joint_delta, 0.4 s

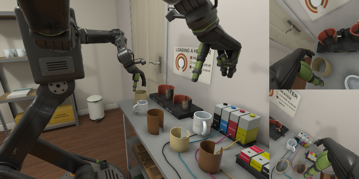R joints -8 106 8 117 83 -51 37, 444 -389 284, 0 0 -100, 100 0 0, 96, tips 15 -12 123, 24 105 124, 6 106 125, -10 40 67, -21 39 59. L joints 89 23 -113 121 52 -98 139, 403 99 115, 0 -1 -100, -81 -59 1, 93, tips 15 7 124, 24 -100 125, 6 -101 125, -10 -40 67, -21 -39 59. Torso joints 386. Base. Camera 100 -707 394, 30 90 -32, 94 -33 -5

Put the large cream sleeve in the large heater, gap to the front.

R500500500500500500500500t500500500i499500500m500500500r500500500l499500501 L465501476467455527496493t500496501i500503500m500503500r500500499l499500501 B500500500
